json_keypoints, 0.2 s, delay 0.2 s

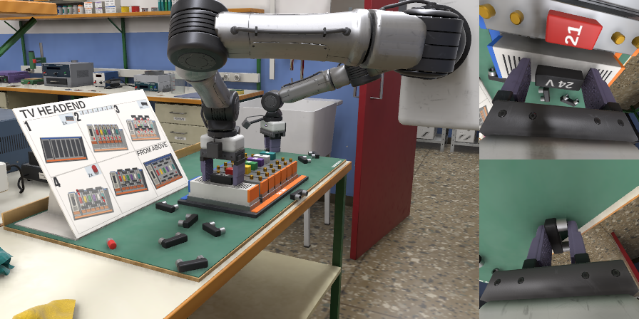R 618 -444 23, 0 0 -100, 81 -59 0, 26. L 487 139 87, 0 0 -100, -100 -1 0, 75. Base. Camera -74 1098 417, 46 -85 -25, -88 -47 -1
{"right": {"points": [618.2, -444.2, 143.4, 600.0, -430.4, 23.5, 636.7, -457.4, 23.4]}, "left": {"points": [487.5, 138.7, 207.4, 439.7, 138.6, 87.5, 534.3, 139.1, 87.2]}, "base": [0.0, 0.0, 0.000]}

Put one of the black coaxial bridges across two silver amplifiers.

{"right": {"points": [618.4, -442.5, 151.5, 604.2, -431.0, 31.7, 631.8, -451.5, 31.4]}, "left": {"points": [486.7, 137.8, 217.8, 439.4, 136.6, 97.8, 534.0, 137.5, 97.8]}, "base": [0.0, -0.1, 0.000]}
